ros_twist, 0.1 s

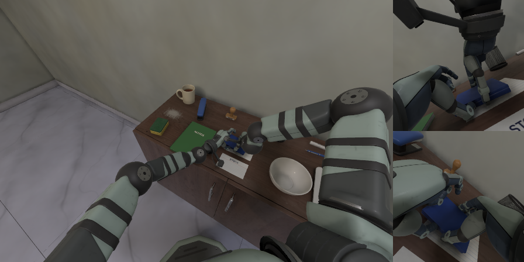R 504 -322 794, 22 14 -97, 71 -70 6, 64, tips 13 1 104, 16 79 107, 3 76 106, -11 75 102. L 521 -294 816, 14 -77 -62, -55 46 -69, 44, tips 14 0 99, 13 -77 100, 5 -36 62, -8 -34 56. Camera 129 -20 1395, 64 -16 -76, -24 -97 0

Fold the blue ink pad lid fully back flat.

right_twist: {linear: {x: 0.000, y: -0.001, z: 0.000}, angular: {x: 0.00, y: 0.00, z: 0.00}}
right_gripper: {position: 0.050}
right_thumb: {thumb_x: 0.000, thumb_y: 0.000, thumb_z: 0.000}
right_index: {index_x: 0.000, index_y: 0.000, index_z: 0.000}
right_middle: {middle_x: 0.000, middle_y: 0.000, middle_z: 0.000}
right_ring: {ring_x: 0.000, ring_y: 0.000, ring_z: 0.000}
left_twist: {linear: {x: 0.000, y: -0.001, z: 0.000}, angular: {x: 0.00, y: 0.00, z: 0.00}}
left_gripper: {position: 0.042}
left_thumb: {thumb_x: 0.000, thumb_y: 0.000, thumb_z: 0.000}
left_index: {index_x: 0.000, index_y: 0.000, index_z: 0.000}
left_middle: {middle_x: 0.000, middle_y: 0.000, middle_z: 0.000}
left_ring: {ring_x: 0.000, ring_y: 0.000, ring_z: 0.000}
